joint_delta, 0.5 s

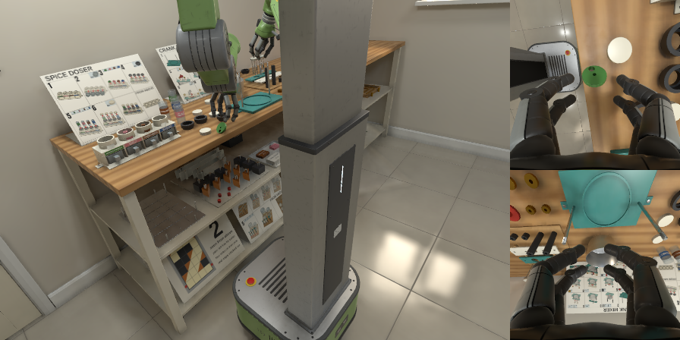R joints 34 -31 75 81 149 129 16, 462 -380 1072, 44 0 -90, 0 100 1, 27, tips 18 -21 146, 18 21 147, -18 22 147, -18 -21 147. L joints -47 -15 59 56 43 -141 -88, 365 -41 913, 2 25 -97, 99 -12 0, 61, tips 19 39 147, 18 -39 147, -18 -39 147, -18 39 147. Torso joints 809. Base. Camera -498 642 1333, 61 -58 -53, -73 -68 -9

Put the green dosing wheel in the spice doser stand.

R499500500500498500500499t500500500i500500500m500500500r500500500 L500500485508485525500501t500500500i500500500m500499500r500500500 B500500500
